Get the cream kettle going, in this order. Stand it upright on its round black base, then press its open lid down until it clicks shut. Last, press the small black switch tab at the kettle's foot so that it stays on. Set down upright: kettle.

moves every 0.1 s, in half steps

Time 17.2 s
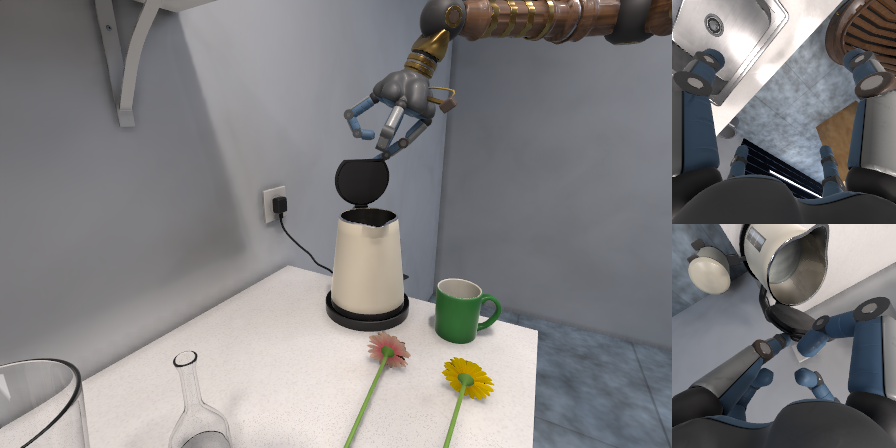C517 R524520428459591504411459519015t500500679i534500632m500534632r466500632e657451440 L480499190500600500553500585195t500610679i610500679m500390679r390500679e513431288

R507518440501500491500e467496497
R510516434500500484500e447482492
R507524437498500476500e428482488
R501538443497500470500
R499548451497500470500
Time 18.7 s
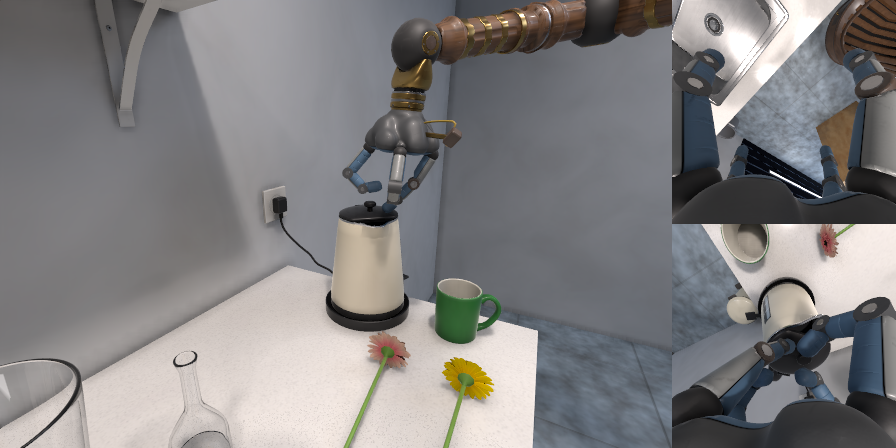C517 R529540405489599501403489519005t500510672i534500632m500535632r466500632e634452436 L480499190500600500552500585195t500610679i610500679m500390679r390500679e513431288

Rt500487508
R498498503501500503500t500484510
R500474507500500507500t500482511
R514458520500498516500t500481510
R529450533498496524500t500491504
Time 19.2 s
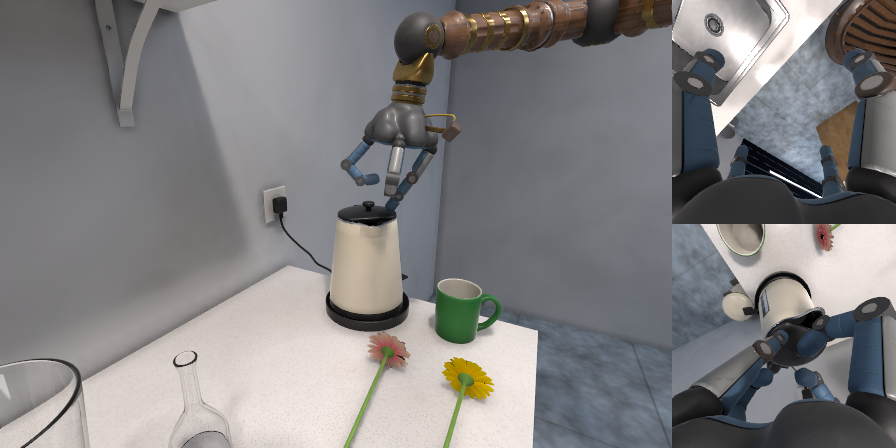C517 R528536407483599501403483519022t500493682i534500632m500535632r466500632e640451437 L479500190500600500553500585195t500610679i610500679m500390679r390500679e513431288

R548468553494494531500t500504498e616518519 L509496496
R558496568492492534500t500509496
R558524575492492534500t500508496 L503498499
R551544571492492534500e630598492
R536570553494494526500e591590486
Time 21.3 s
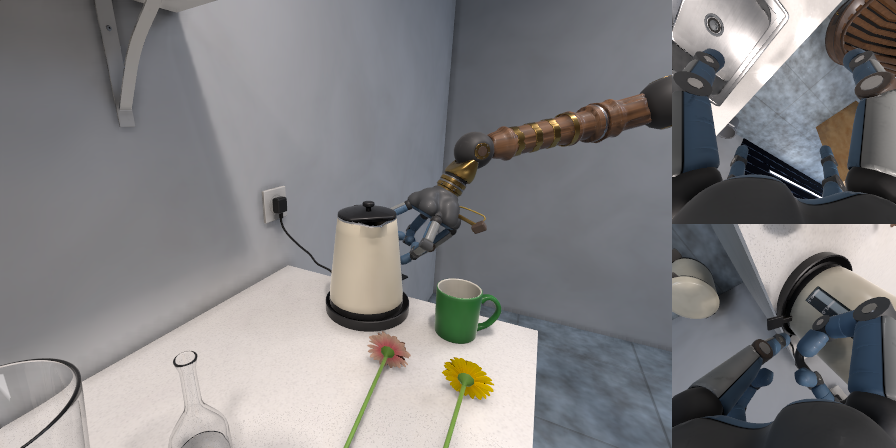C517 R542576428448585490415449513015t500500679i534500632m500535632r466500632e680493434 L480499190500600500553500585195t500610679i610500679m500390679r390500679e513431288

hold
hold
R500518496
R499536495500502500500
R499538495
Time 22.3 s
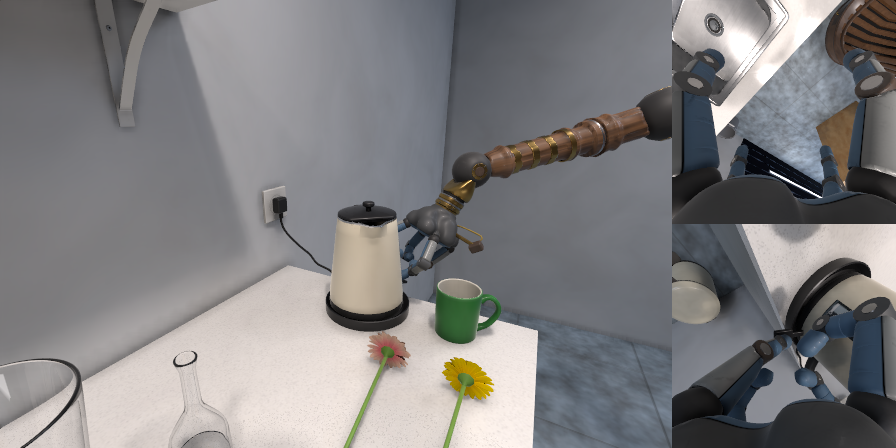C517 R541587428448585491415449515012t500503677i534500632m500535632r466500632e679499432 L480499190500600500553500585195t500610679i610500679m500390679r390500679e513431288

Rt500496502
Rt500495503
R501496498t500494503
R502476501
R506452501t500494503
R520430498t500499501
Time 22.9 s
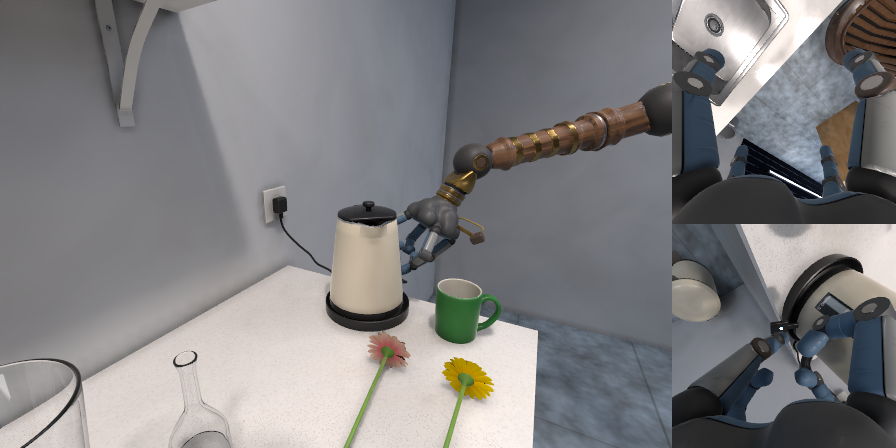C517 R542582428448585491415449515018t500497680i534500632m500535632r466500632e680496433 L480499190500600500553500585195t500610679i610500679m500390679r390500679e513431288

R536420493t500502499e532452509
R556422491e550448506
R573428487t500502499
R581430484
R579430483
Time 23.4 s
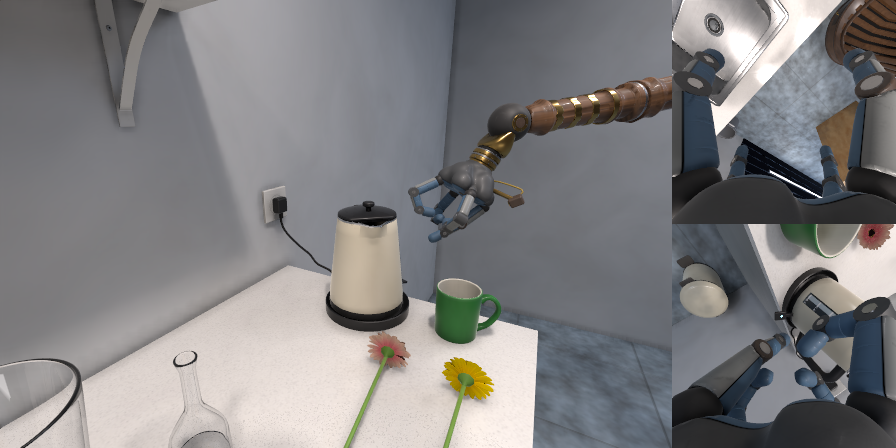C517 R560560426447585492415449515015t500500679i534500632m500535632r466500632e697484433 L480499190500600500553500585195t500610679i610500679m500390679r390500679e513431288

R576434484e569454485
R571440486e563454483
R554452490
R536468491
R517484494
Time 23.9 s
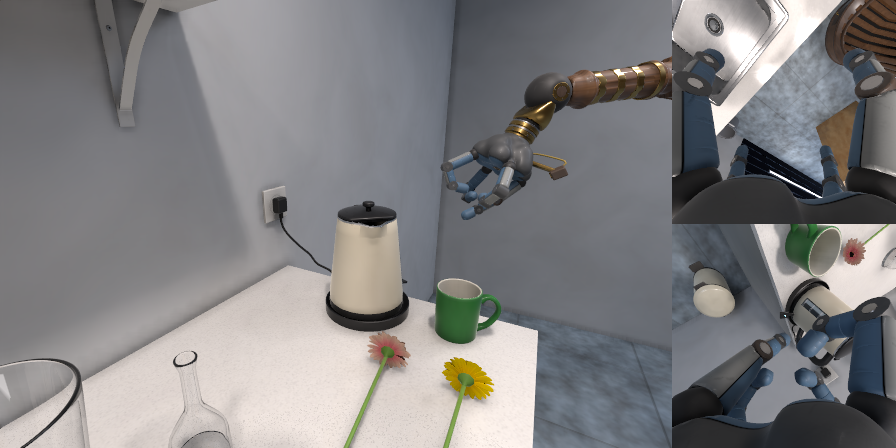C517 R574548423448585491415449515015t500500679i534500632m500535632r466500632e714474428 L480499190500600500552500585195t500610679i610500679m500390679r390500679e513431288

hold
R499498497
R500498496
Ri500500501r500500501
Rt500484506i504500513m500504513r496500513
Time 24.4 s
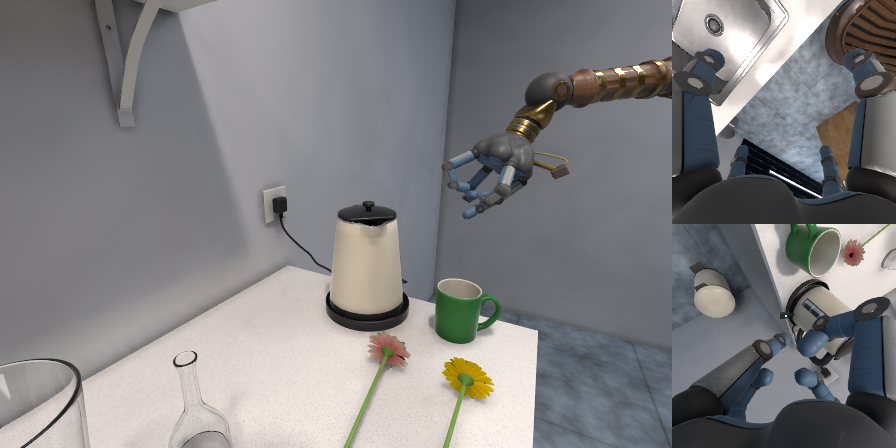C517 R574548423448585491415449515016t500499679i535500633m500535633r465500633e715474428 L480499190500600500553500585195t500610679i610500679m500390679r390500679e513431288

Rt500448513i524500537m500524537r476500537
Rt500421508i555500545m500555545r445500545
Rt500415494i568500530m500568530r432500530
Rt500445489m500549509r451500509
Rt500472490i524500498m500524498r476500498
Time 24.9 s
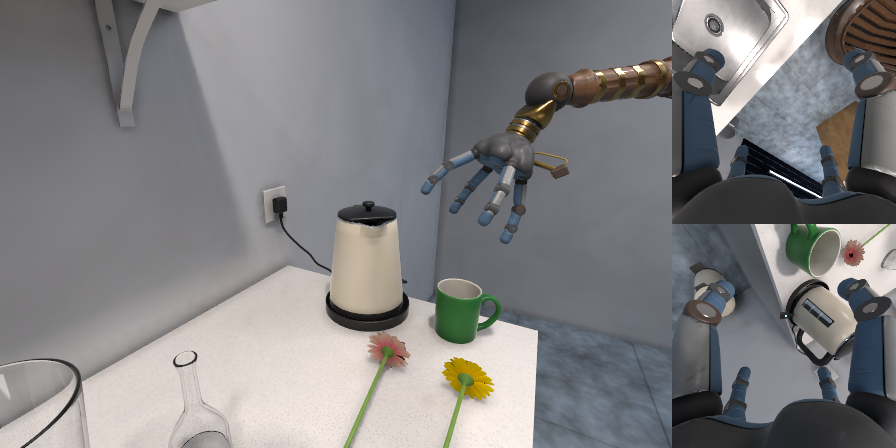C517 R574548423448585491415449515182t500401684i603500681m500603681r397500681e715474428 L480499190500600500553500585195t500610679i610500679m500390679r390500679e513431288

Rt500489495
hold
Rr499500500
hold
hold
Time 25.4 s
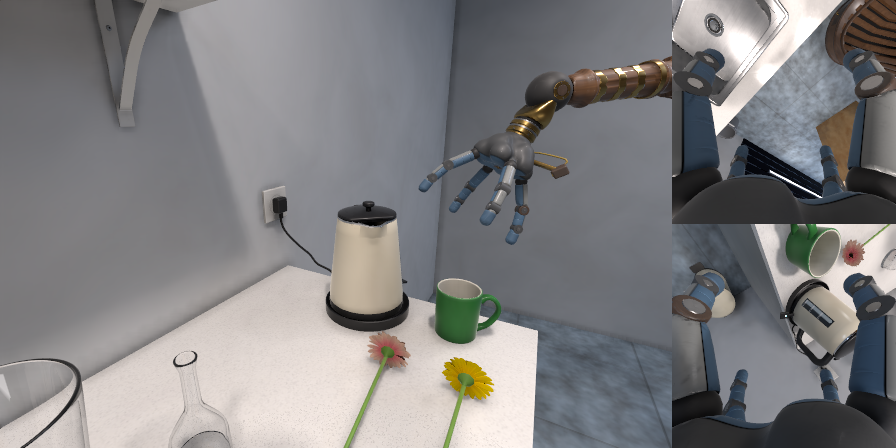C517 R574548423448585491415449515195t500390679i610501679m500610679r390500679e715474428 L480499190500600500553500585195t500610679i610500679m500390679r390500679e513431288

hold
hold
hold
hold
hold
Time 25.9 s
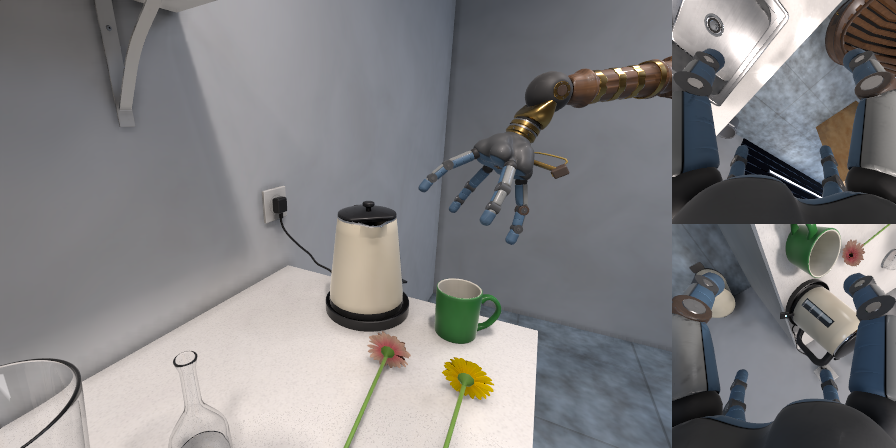C517 R574548423448585491415449515195t500390679i610501679m500610679r390500679e715474428 L480499190500600500553500585195t500610679i610500679m500390679r390500679e513431288

done
